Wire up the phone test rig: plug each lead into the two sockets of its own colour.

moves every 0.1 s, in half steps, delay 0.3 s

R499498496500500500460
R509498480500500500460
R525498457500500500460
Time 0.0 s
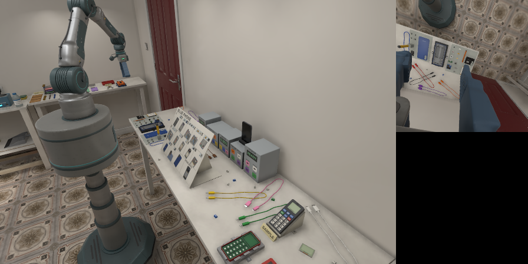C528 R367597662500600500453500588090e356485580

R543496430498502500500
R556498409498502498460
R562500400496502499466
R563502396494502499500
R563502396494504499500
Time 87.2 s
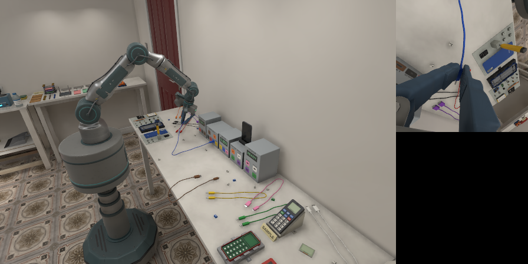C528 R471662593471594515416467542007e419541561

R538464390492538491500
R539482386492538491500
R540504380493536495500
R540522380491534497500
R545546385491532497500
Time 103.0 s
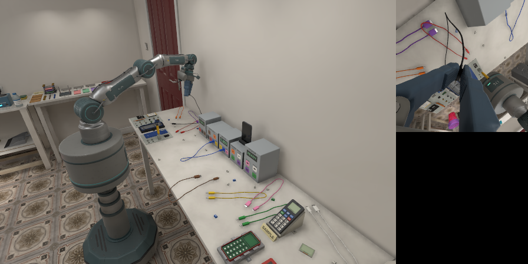C528 R477634643485593465463462415008e416571602

hold
hold
hold
hold
hold
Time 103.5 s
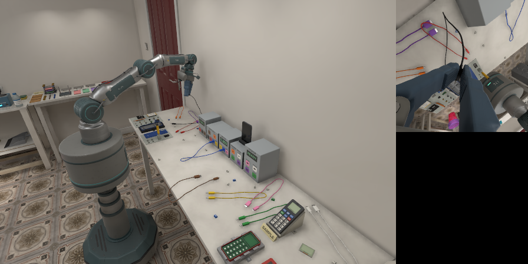C528 R477634644485593465463462415008e416571602

hold
hold
R488476500506502497500
R477452506509504494500
R467428510514508489500
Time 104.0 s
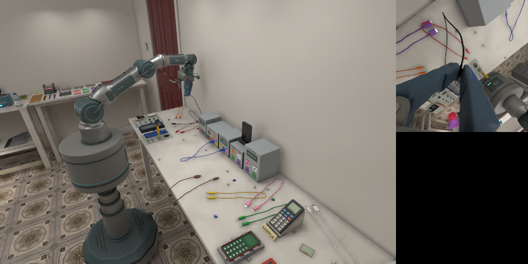C528 R477634644485593465463462415008e416571602

R466424512518510487500
R468420514522512484500
R468420514523512482500
R468420516523512482500
R468422514521512482500
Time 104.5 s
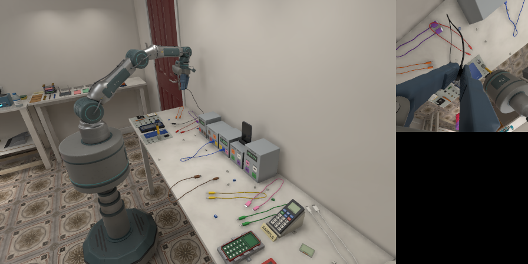C528 R471621646490597476455474414008e410555597

R472428513518510485500
R475436510514508487500
R479448508511506492500
R483458505507504495500
R490476502504502497500
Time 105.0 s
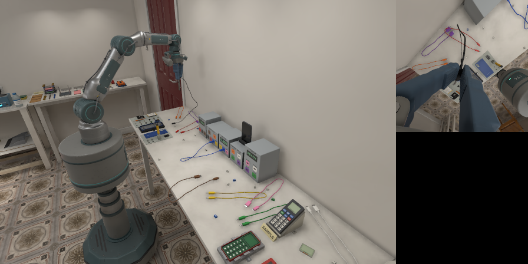C528 R464602651504600494445497417008e396535587

R496488499
hold
hold
hold
R486472492504500497500
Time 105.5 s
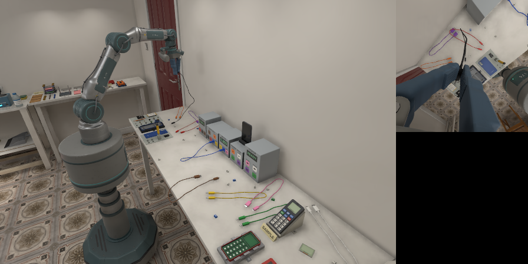C528 R461596652508600498443502418008e391531584

R474448490505502495500
R459420485508512497500
R453412484510524500500
R456404479515538506500
R461402472519550507500
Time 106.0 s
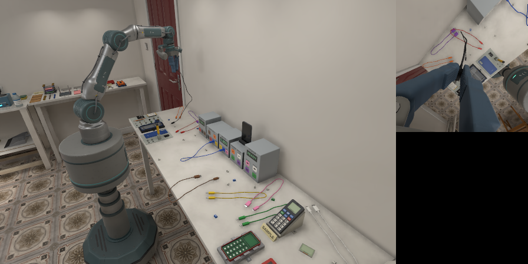C528 R458589651509600500442505419008e388528582

R471400460522558512500
R479404449523564514500
R494418432521566519500
R504436416521568519500
R514462404523568516500
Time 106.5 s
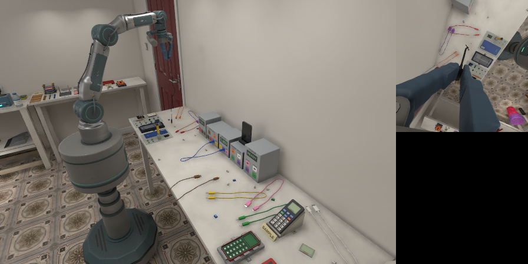C528 R449566645506599512415512449008e380519571

R521482399523568514500
R527498396521566515500
R531504397518566513500
R534512399514562512500
R534516403510554512500
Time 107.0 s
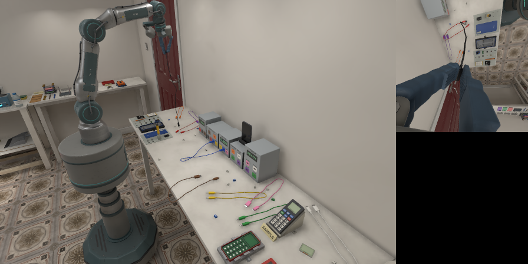C528 R451555626504596527400504501008e372513555

R534520415506544511500
R532520428503534508500
R525516443499520506500
R519512456
R510508476496500503500
